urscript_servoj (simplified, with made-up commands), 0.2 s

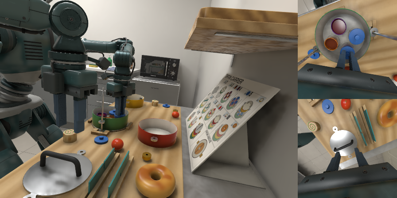R joints 113 61 -111 107 -80 86 -31, 436 -297 963, 0 0 -100, 97 -26 0, 45. L joints 94 14 -101 91 94 -80 46, 447 4 892, 1 0 -100, 49 87 0, 12. Torso joints 353. Base. Camera 650 -600 1127, -14 96 -26, 98 18 11
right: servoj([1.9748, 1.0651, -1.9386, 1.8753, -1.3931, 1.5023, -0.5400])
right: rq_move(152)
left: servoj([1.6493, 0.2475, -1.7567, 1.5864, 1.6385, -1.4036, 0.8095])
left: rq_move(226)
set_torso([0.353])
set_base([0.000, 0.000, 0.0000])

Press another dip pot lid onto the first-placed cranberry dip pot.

left: servoj([1.6415, 0.2463, -1.7613, 1.5846, 1.6312, -1.3975, 0.8097])
left: rq_move(254)
set_base([0.000, 0.000, -0.0002])
